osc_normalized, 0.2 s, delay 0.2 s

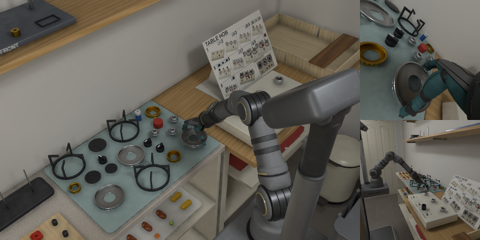R 548 -187 42, 1 1 -100, 100 -9 1, 81, tips 13 -20 98, 18 97 100, 3 96 103. Base. Camera -228 668 1159, 53 -53 -66, -72 -69 -3

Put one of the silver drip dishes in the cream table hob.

[-0.067, -0.175, 0.189, -0.004, 0.010, -0.140, -1.00, 0.000, 0.000, 0.000, 0.000, 0.000, 0.000, 0.000, 0.000, 0.000, 0.000, 0.000, 0.000]
